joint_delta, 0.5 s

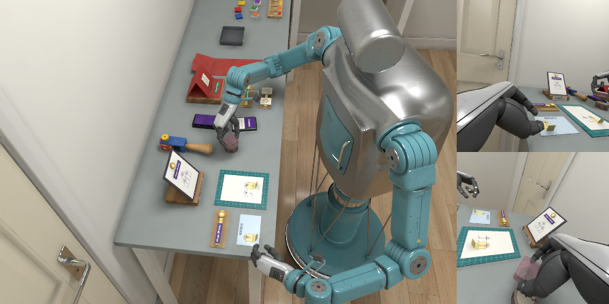R joints 30 40 -23 123 53 -78 26, 452 -163 85, -11 27 -96, 92 39 0, 26, tips 15 18 124, 16 73 126, 6 45 63. L joints 7 33 8 95 103 -63 -19, 461 251 57, -2 -84 -54, -93 21 -29, 6, tips 15 -32 124, 16 -62 125, 7 -44 74. Torso joints 282. Base. Camera 632 724 1157, -12 -61 -78, -97 25 -5

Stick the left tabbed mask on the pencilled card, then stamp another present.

R500500500500500500500485t502517497i501485497m500500500 L492464462511459537495501t500500500i499500500m500500499 B500500500
